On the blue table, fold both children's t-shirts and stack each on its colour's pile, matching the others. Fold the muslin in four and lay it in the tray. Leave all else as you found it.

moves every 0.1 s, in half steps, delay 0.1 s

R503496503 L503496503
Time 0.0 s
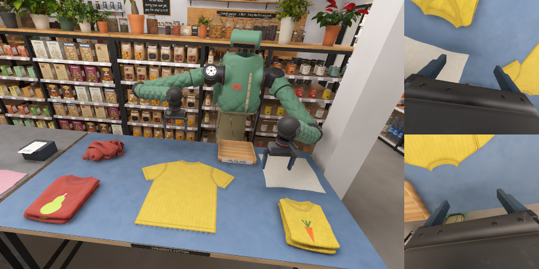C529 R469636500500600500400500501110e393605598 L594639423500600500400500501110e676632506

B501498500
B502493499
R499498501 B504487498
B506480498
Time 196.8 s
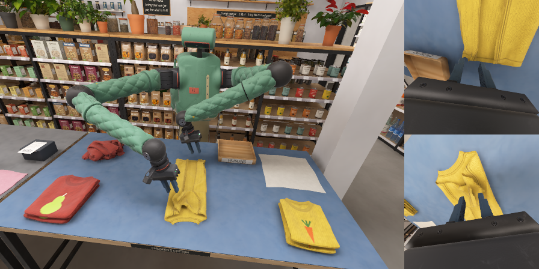C529 R478656398530595500408529528030e361578472 L502657475532595497409531528034e595540476

R494488492513518507500 L538482459504522513500
R494488492514522506500 L539482452504526513500
R491490492517524506503 L538484447504526513500e564510521
R490492490516524507500 L536484443503526514500e562512522
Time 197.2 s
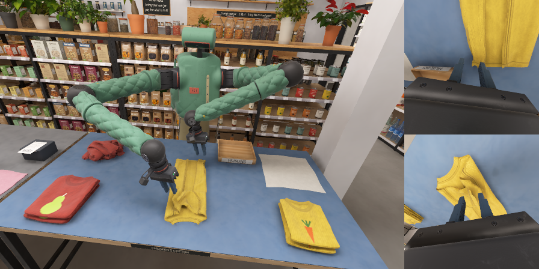C529 R476654396526596505413521544030e364577470 L510654464522597496413522544034e611541481

R493494490516524507500 L532486442503526514500e560522519
R494494492517524508500 L529488442503526514500e550532515
R494494492517524508500 L525490440503528514500e541532512
R497494492517524506500 L519492440504528516500e535534510
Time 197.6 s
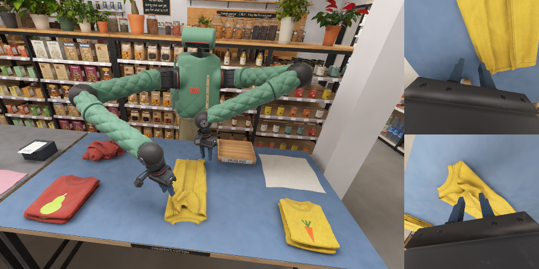C529 R474653394522597513422510562033e368576468 L517651451511599495422511561034e623544486

R496496493517524506500 L511494441504526516500e523538503
R499496493516524507500 L508496438503526514500
R500496492514524506500 L502496438502528513500
R500496492509526506500 L498498434501528510500
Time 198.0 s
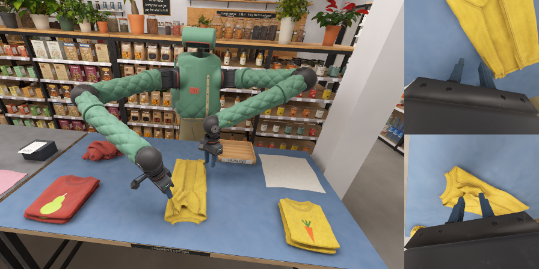C529 R473653392521596520433499574033e370576466 L519651439500600497433502574034e627549487

R501498490503528503500 L497502429500530508500e480540480
R503500489499528501500 L494504429499530507500e476538479
R500502489499530504500 L490506425499530507500e469546475
R503504489499530504500 L489512422500530506500e459550471
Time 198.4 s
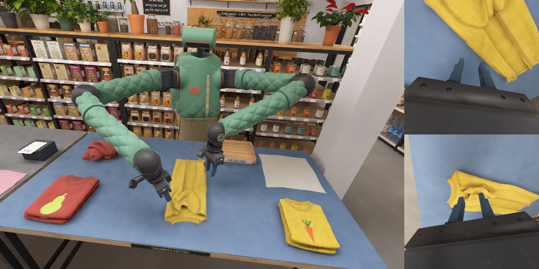C529 R474654389523595519451495587033e371575466 L518652422493600499454497589034e625557484

R504506487499530501500 L491516421499530507500e455550469
R503510489499530501500 L490516425499530507500
R501510490497530503500 L488518427499530507500
R504514490497530503500 L485522429499530507500
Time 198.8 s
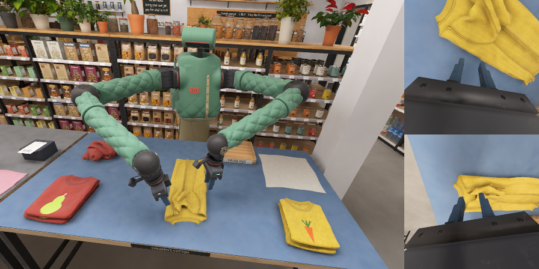C529 R474656385525596513473494596033e371575466 L516656404488599502475495597034e617567479

R504516490499530501500e521506487 L485522435499528507500
R504522493500524503500e520512489 L485528444499520504500e440552475
R504526493499518501500e523520486 L487536451499512501500e438546475
R507534496 L486536463e442540479
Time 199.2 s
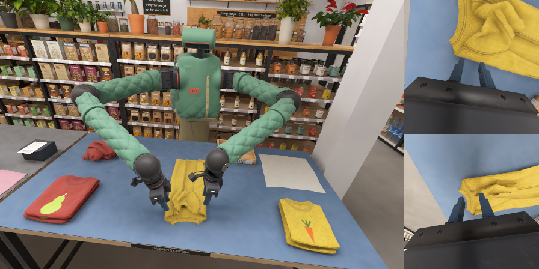C529 R474661383525596507492495600033e372576465 L512662390484599505493494600034e607575474

R507542499500502500500 L490538476e449544483
R507534499 L494526483499500501500
R506516497 L497512492
R503508503 L499508501
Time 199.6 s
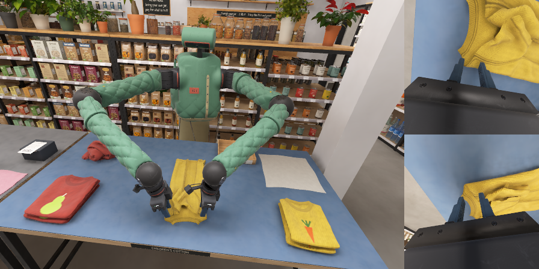C529 R475669382526596507495495600033e374579464 L510669384484599505495494600034e602580473

hold
hold
L501496501
hold
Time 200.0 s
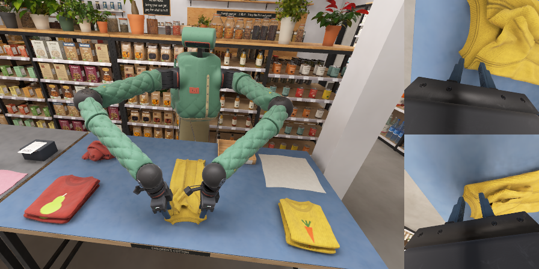C529 R475670382526596506495495600033e374579464 L510670384484599504495495600034e602580473

hold
R503500503 L503500503
R501504504 L503506503
R501510504 L503510503
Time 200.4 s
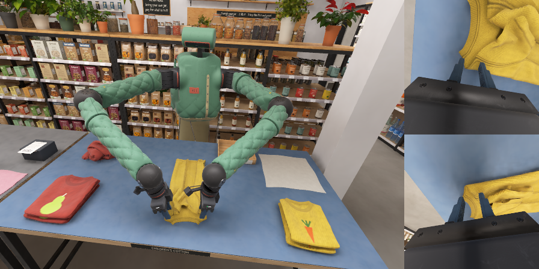C529 R476671382526596507495495600033e374580464 L510671384484599505495495600034e602581473

R501514501 L501512501
R503514503 L501514501
R503512503 L503514503
R503512503 L503514503
